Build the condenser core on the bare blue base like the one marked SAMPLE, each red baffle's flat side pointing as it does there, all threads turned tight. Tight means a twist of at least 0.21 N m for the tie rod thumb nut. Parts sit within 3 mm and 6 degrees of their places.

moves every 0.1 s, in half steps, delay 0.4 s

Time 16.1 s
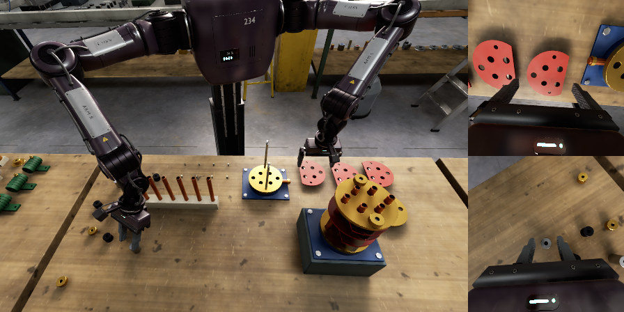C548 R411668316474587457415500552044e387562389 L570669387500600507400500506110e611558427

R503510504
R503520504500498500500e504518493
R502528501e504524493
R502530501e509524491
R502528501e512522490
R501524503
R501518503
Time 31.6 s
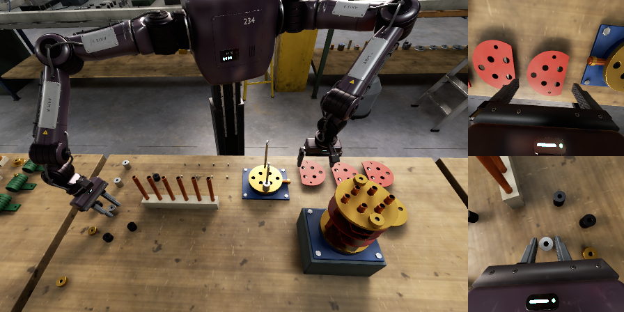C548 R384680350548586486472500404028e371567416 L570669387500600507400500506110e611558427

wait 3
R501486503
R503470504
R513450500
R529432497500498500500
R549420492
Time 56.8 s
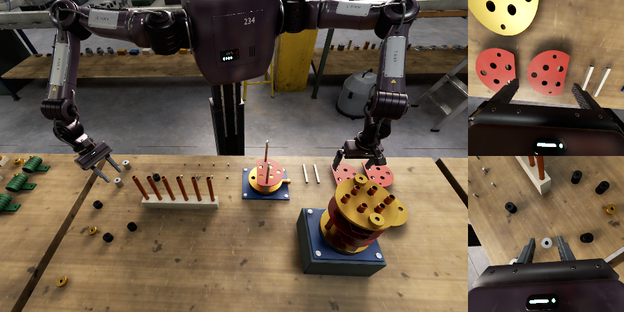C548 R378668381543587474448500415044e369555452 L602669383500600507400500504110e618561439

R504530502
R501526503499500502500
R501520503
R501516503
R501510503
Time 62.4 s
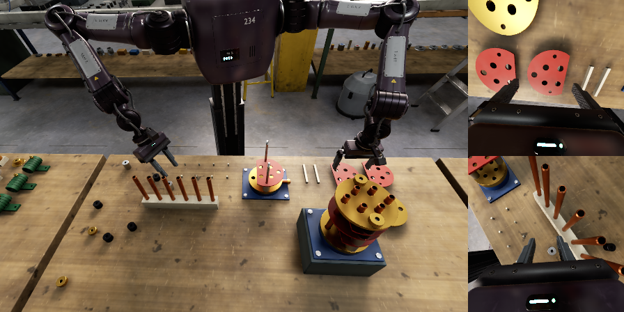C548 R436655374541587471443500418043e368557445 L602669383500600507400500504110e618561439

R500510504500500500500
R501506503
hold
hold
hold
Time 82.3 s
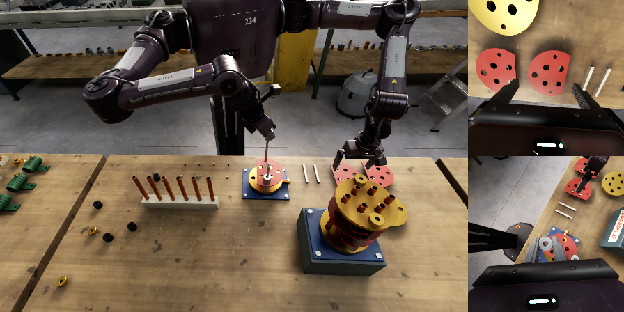C548 R524630390544586524548500412024e421574368 L603669383500600507400500504110e619561439

R496498503500500500500
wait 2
R497498501
hold
R496498500
R493498501
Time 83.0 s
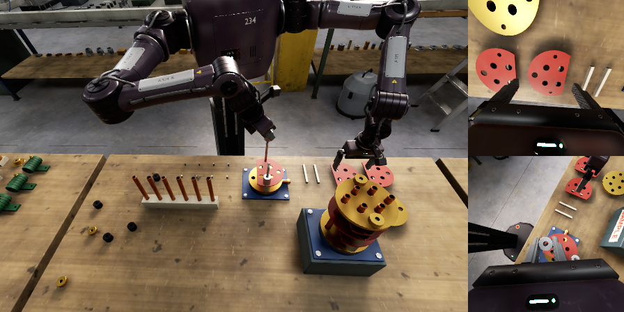C548 R524631390544587524548500412024e421575368 L603669383500600507400500504110e619561439

hold
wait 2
R499504502
R499510502
R499512502
R497512501
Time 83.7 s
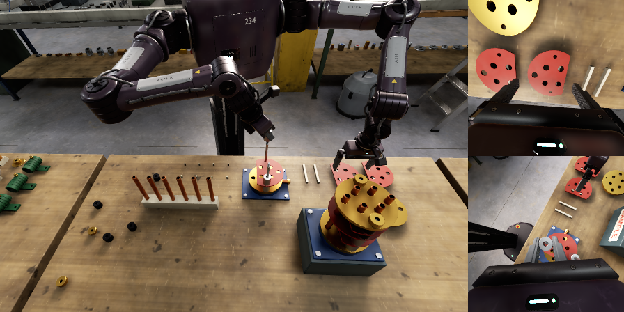C548 R524631390544587524548500412024e420575368 L603669383500600507400500504110e619561439

R496512503
R496510503
R497504501499500502500
R497500501
hold
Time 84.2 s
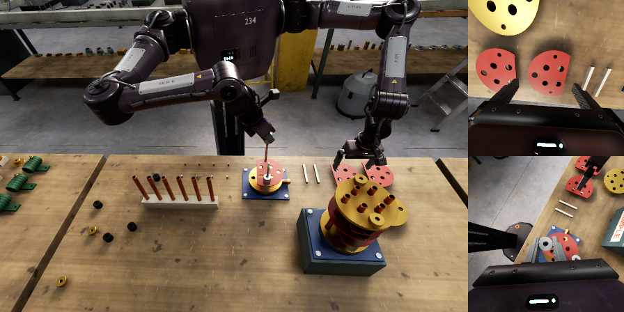C548 R524634390544586524548500412024e420576369 L603669383500600507400500504110e619561439

hold
R496510503
R496524503
R497544501
R497560501
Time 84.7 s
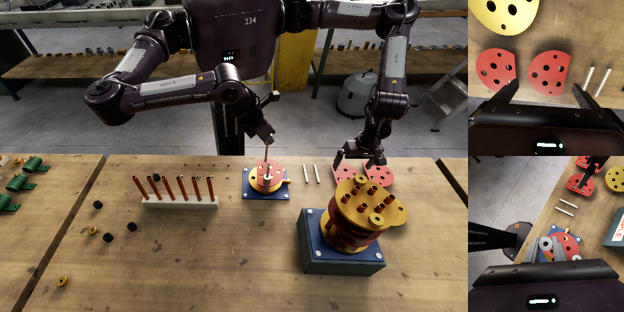C548 R524635390543587524548500412024e420576369 L603669383500600507400500504110e619561439

R498568504
R497566501
R497556501
R497542501
R497528501
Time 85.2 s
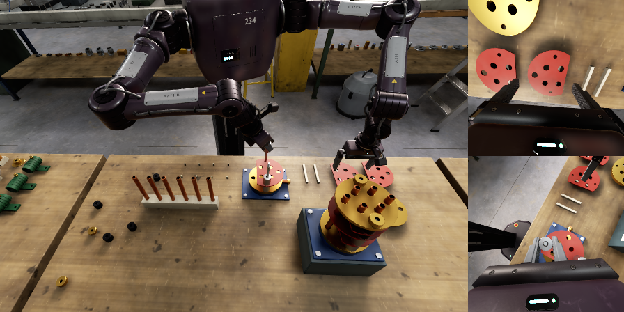C548 R524646390543587524548500412024e420581370 L603669383500600507400500504110e619561439

R498518504500500500514
R499508502
hold
hold
hold
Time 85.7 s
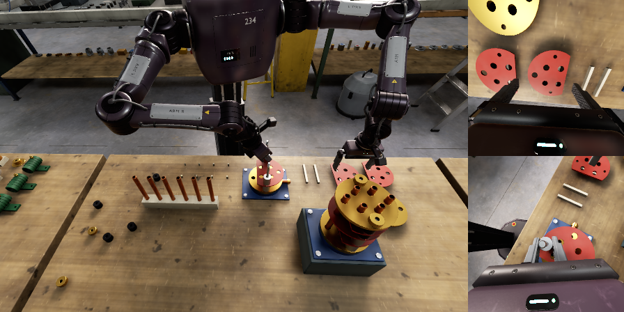C548 R524659390543587524548500412024e421587371 L603669383500600507400500504110e619561439

hold
hold
hold
R490490497
R480482494
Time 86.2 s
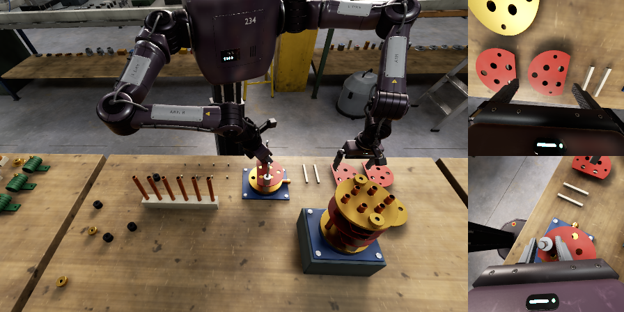C548 R524660390543587524548500412038e421588372 L603669383500600507400500504110e619561439

R461474489501504498500
R442470486501508498506
R418484489500518500500
R401500496500526500500
R394510501500530500500
R393512503500530500500
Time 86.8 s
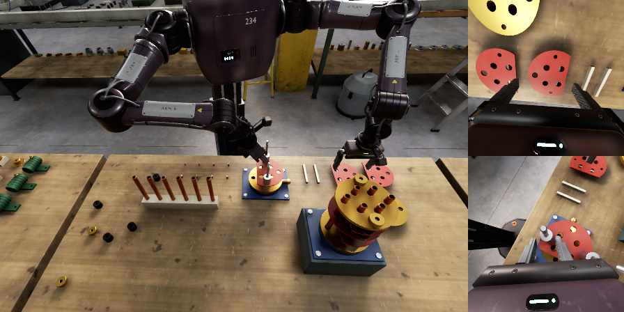C548 R518655388544587523546500411038e416586373 L603669383500600507400500504110e619561439

R391514502500530500500
R392514500500532500500
R392514500500532500500
R392512500500532500500
R391512502500530500500
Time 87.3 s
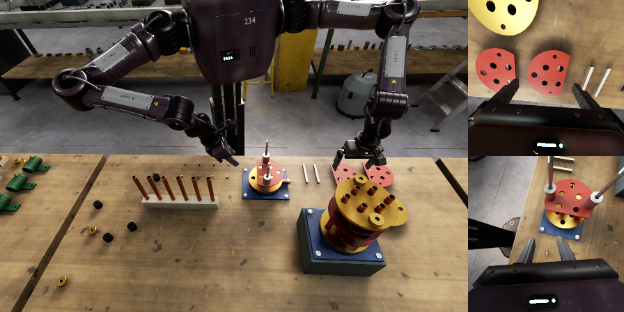C548 R491656387549587511523500403044e389579389 L602669383500600507400500504110e619561439

R391514502500530500500e471438595
R392514500500532500500e483444588
R391512497500532500500e492446579
R389514501500532500500e501450568
R391514502500532500500e505458559
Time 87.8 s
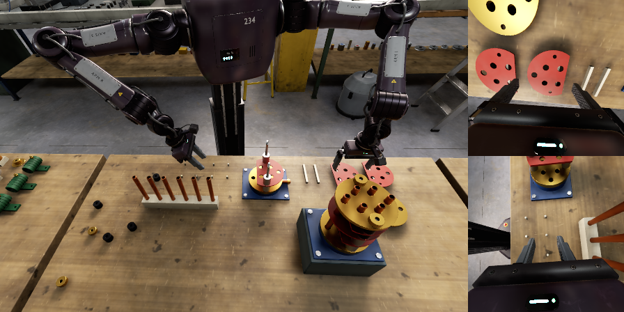C548 R461660387550587497493500400044e370563418 L602669383500600507400500504110e618561439

R394512501500530500500e506466548
R398512501500528500500e507476539
R416514501499524502500
R440516503499518502500
R468518501500510500500
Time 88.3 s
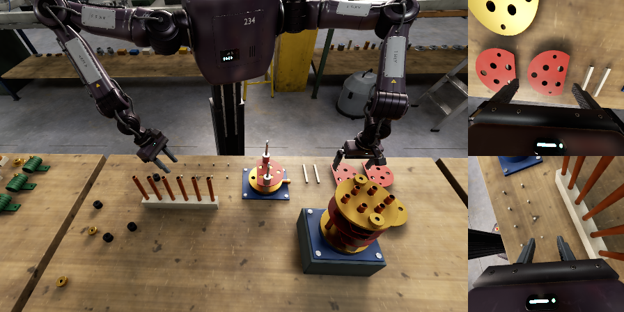C548 R431664386547587482463501407044e369548440 L602669383500600507400500504110e618561439

R488516501
R499510502
R503506504
hold
hold
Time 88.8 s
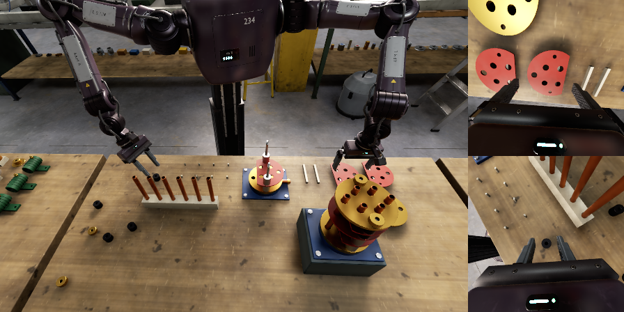C548 R414668386543587474448500415044e370545445 L602669383500600507400500504110e618561439

hold
hold
hold
R504500502
hold
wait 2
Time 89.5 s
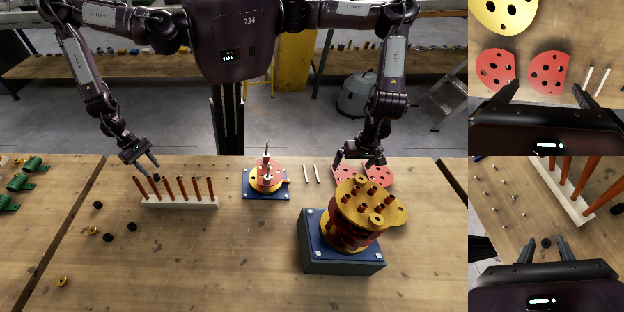C548 R414670386543587474448500415044e370546444 L602669383500600507400500504110e618561439

L501506503
L501514503
L499528502
L499538502
L499540502
L499536502
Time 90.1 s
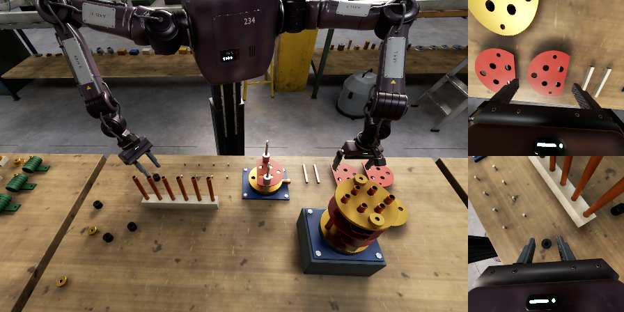C548 R414670386543587474448500415044e370546444 L602670383500600507400500504110e618561439

L501528503
L501516503
L501506503
hold
hold
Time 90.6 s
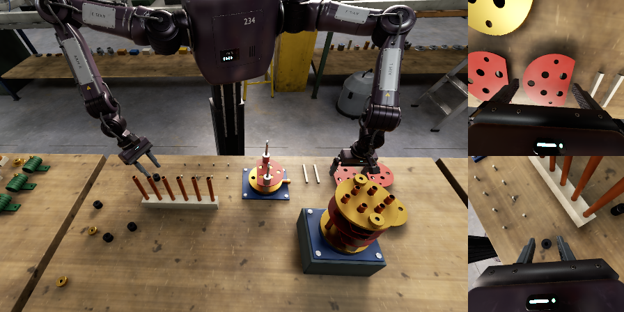C548 R414670386543587474448500415044e370546444 L602680383500600507400500504110e617566436

L501500503500500500480
hold
hold
hold
hold
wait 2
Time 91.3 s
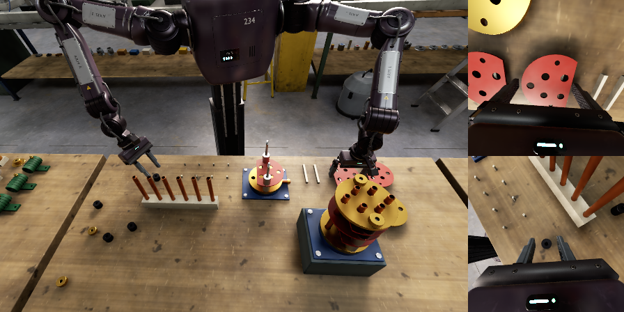C548 R414670386543587474448500415044e370546444 L602681383500600507400500504110e616567435

hold
L499498502498500499490
L499496502
L502488501
L500476500500498500500
L490456502500488500500
L481440501500476500500
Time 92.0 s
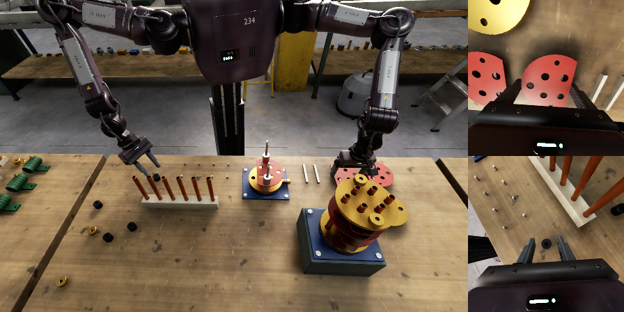C548 R414670386543587474448500415044e370546444 L602681383501600507400500504097e616567435

L470440500500462500500
L459448501502450501500
Re499500497 L457452500502446501500e500486500
L458452498500446500500e502486501
L455450499500444500500e500488500
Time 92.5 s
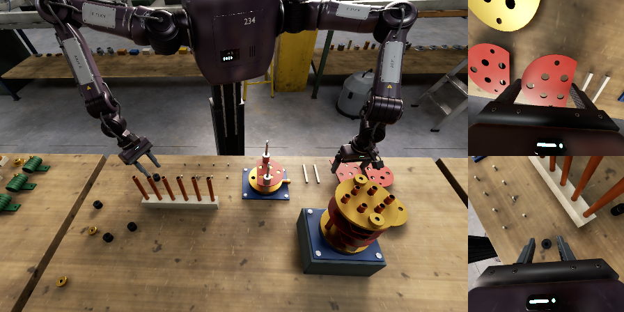C548 R414670386543587474448500415044e370546444 L599671383500600506400500490097e618564438

L457452500500444500500
L457452500500444500500e495482493
L457452500500444500500e495468493
L455452499499446502500e491462491
L455452499499446502500e491470491
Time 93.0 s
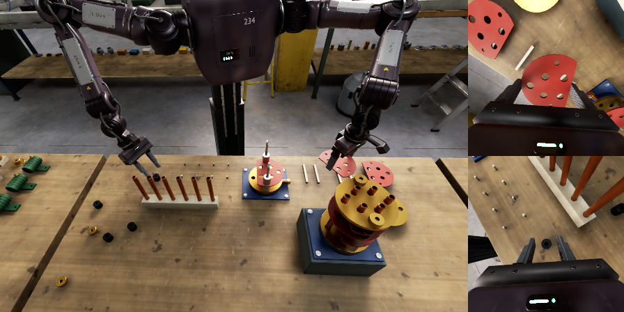C548 R414670386543587474448500415044e370546444 L587658382496600506418500442097e619560439

L458452498500444500500e487466486
L458454498502444501500e489470487
L455456499502444501500e487470486
L454460498500444500500e485470485
L453466500500444500500e484478483
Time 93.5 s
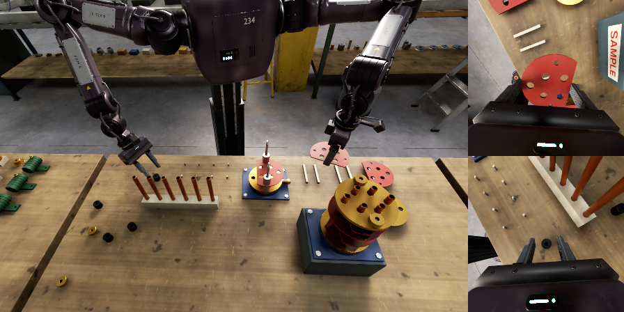C548 R414670386543587474448500415044e370546444 L575645381494600503459500409097e617553438

L450470501500444500500e482478479
L449474498500444500500e480472478
R501498503 L447478497499444502500e477480475
L445482498499444502500
L444486500500446500500
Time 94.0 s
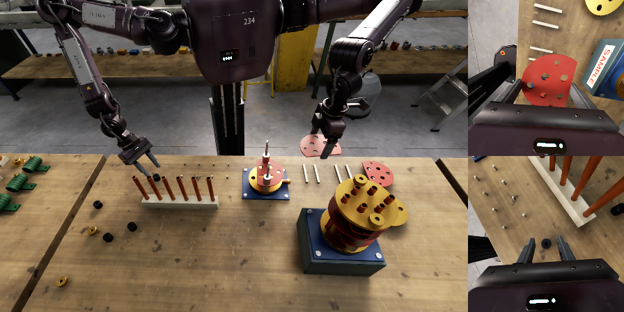C548 R414670386543587474448500415044e370546444 L562634380493600500511500401097e613545435

L444492500500446500500e464482465
L442496499499444502500e458478464
L440498498499444502500
L440500498500444500500
L439502500500444500500e449500455
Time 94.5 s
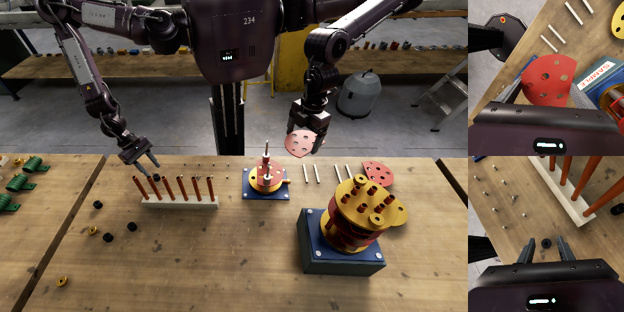C548 R414670386543587474448500415044e370546444 L546629379495600496559500419097e607541427

L438502497499446502500e445486462
L442502499497448501500e443486466
L448504500498452499500
L462514500499464502500
L478524502499478502500
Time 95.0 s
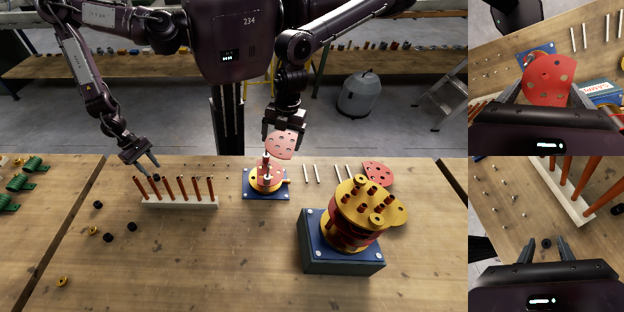C548 R414670386543587474448500415044e370546444 L529630378497600494592500461097e595538416

L494520503
L501510503500498500500
L501504503
L500502504
hold
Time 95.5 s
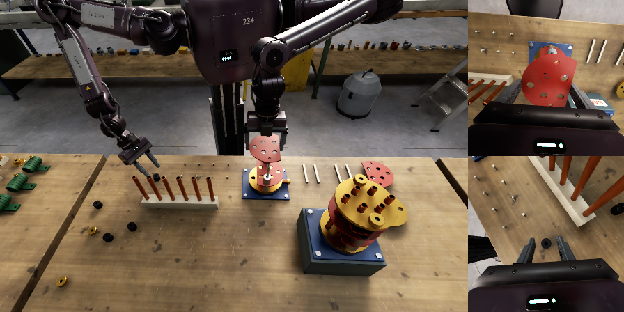C548 R414670386543587474448500415044e370546444 L518634377500600493600500493097e584539408

L501500503
hold
hold
hold
L504502502
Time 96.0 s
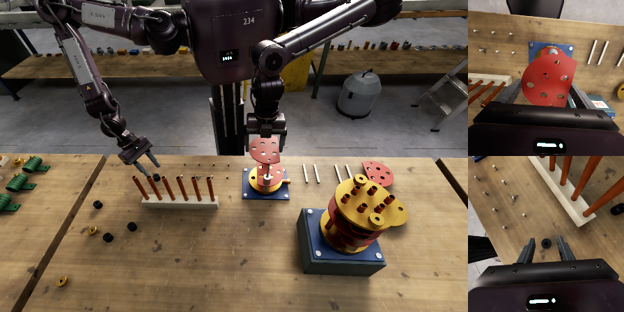C548 R414670386543587474448500415044e370546444 L518635377500600493600500493097e583540408

L503508499499498502500
L502512501
L503512504
L503512504
L501510503
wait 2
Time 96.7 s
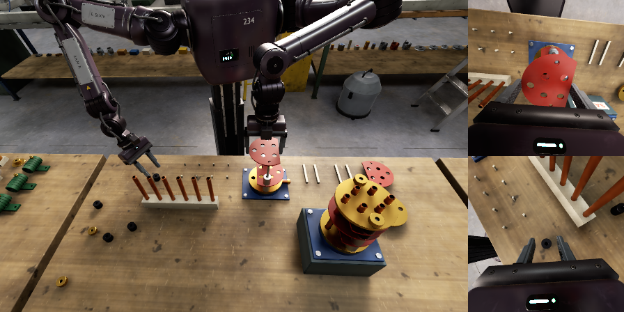C548 R414670386543587474448500415044e370546444 L518637377499600493600501494097e584542407

hold
L503508504
L503522504
L503542504e488518489
L501556503
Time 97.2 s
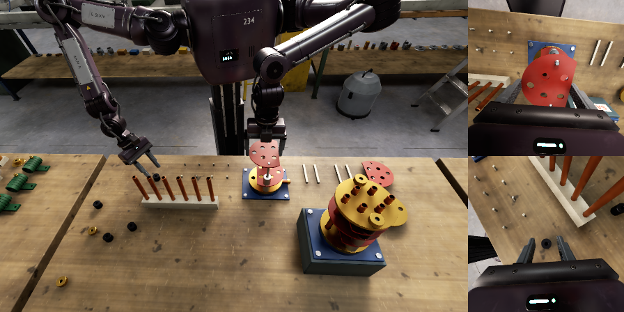C548 R414670386543587474448500415044e370546444 L518639377499600493600501494097e583543407

L502550501
L501538503
L503526504
L503518504500500500513
hold
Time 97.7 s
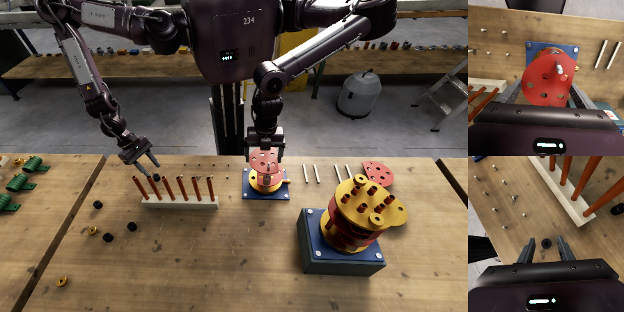C548 R414670386543587474448500415044e370546444 L518650377499600493600501494097e582547405

hold
hold
L501500503
L501500503
hold
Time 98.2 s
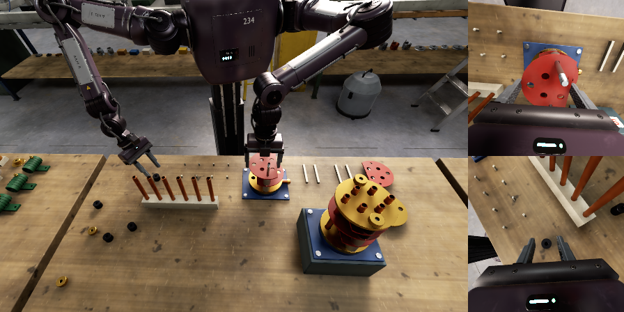C548 R414670386543587474448500415044e370546444 L518655377499600493600501494098e581552404

hold
L501488503
L501474503
L501452503
L501436503e505460512
L505426503
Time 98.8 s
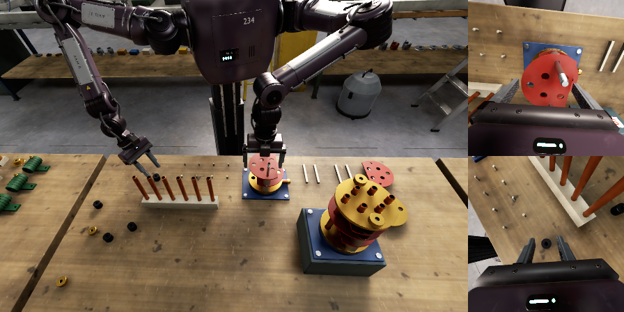C548 R414670386543587474448500415044e370546444 L518655377499600493600500494110e581552403

L512428504
L534444504
L559464504
L585482506e559486547
L604492509
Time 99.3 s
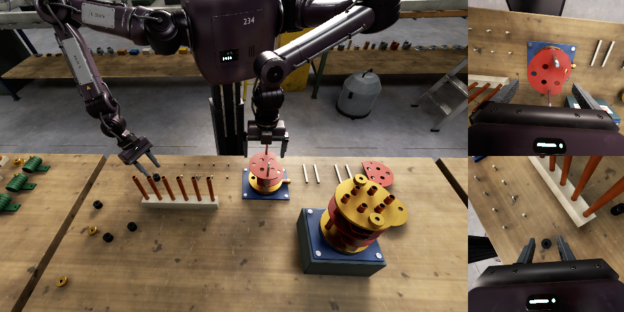C548 R414670386543587474448500415044e370546444 L519640377499600493600501494110e583544406

L608494509
L608496509
L609500507e556504565
L609504507e546506562
L609508507e544512563
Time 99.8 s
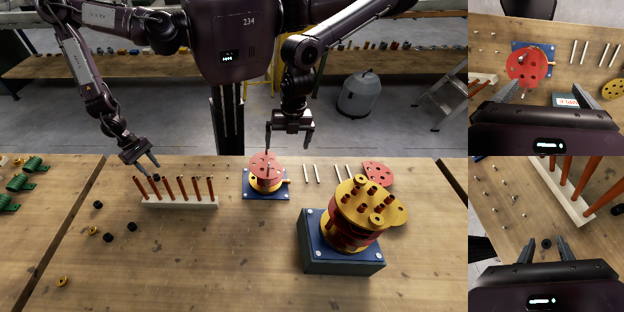C548 R414670386543587474448500415044e370546444 L540633378499600493600501494110e598539418

L608516509e536518557
L608524509
L606528508
L602536508
L600542507501500498500
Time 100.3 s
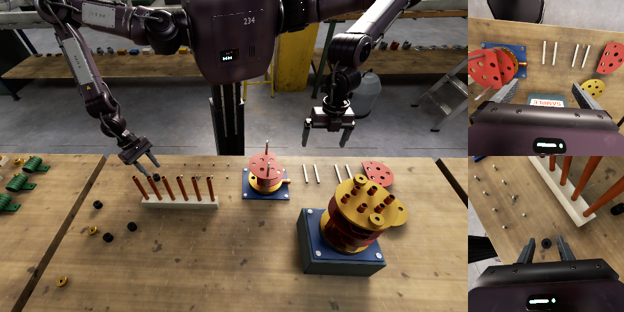C548 R414670386543587474448500415044e370546444 L569634380499600493600501494110e614541437

L597548508
L594550506
L594552506e510534516
L594552506e508540511
L593554508e504530502
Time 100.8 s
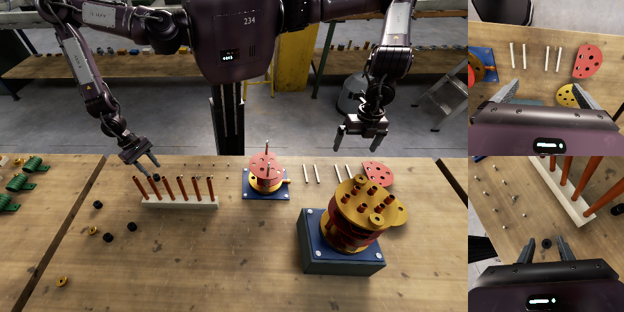C548 R414670386543587474448500415044e370546444 L598644381499600493600501494110e621548450

L588552508e502526496
L574546505e500530491
L557542503
L532532503
L510520503
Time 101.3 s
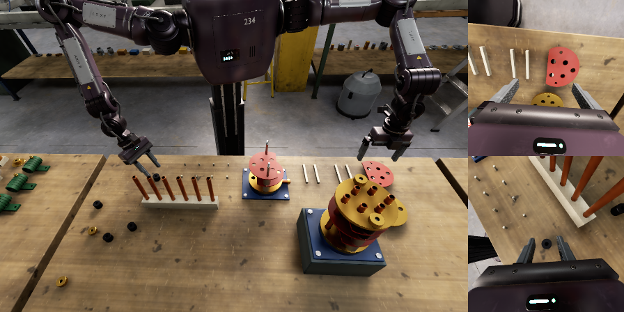C548 R414670386543587474448500415044e370546444 L624659383499600494600501494110e623557454

L499510502
L499504502
L499500502
L499500502
hold
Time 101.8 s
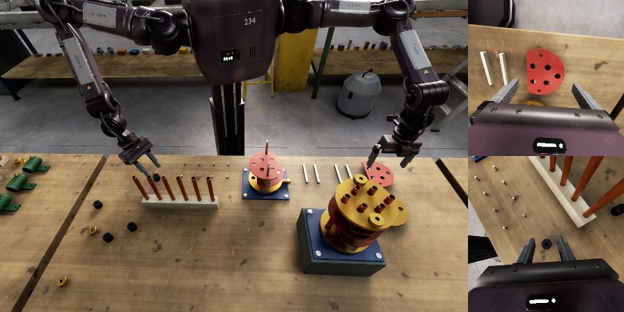C548 R415670386543587474448500415044e370546444 L634668383499600493600500494110e623563452

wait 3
L497498501
hold
hold
L498498504
hold
hold
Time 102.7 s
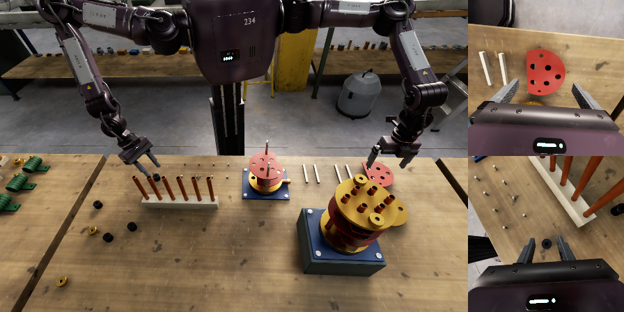C548 R414670386543587474448500415044e370546444 L634669383499600493600500494110e623563452

R499506502
R499516502
R498528504
R498536504
R499534502
R499528502
